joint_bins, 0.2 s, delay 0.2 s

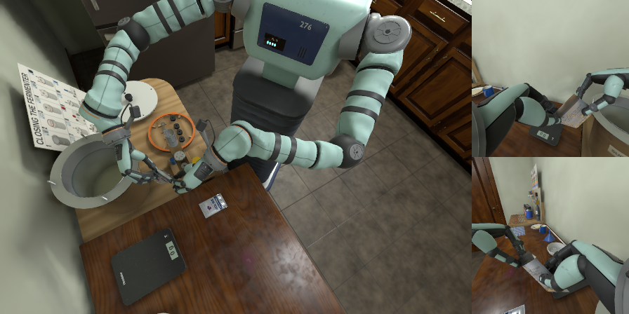R joints 53 53 -43 78 118 -55 31, 579 -164 323, -18 69 -71, 97 26 0, 4, tips 12 29 104, 17 45 106, 3 46 105. L joints 63 20 -55 87 40 -66 119, 566 -102 328, 18 -67 -71, -98 -17 -9, 1, tips 12 -32 106, 18 -46 106, 4 -46 106. Torso joints 355. Base. Camera 686 90 868, -42 -13 -90, -44 90 7

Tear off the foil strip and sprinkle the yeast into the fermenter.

128 128 128 128 128 128 128 0 128 128 128 128 128 128 128 128 128 128 128 128 128 128 128 128 0 130 118 123 128 133 125 128 131 127 128 128 128 128
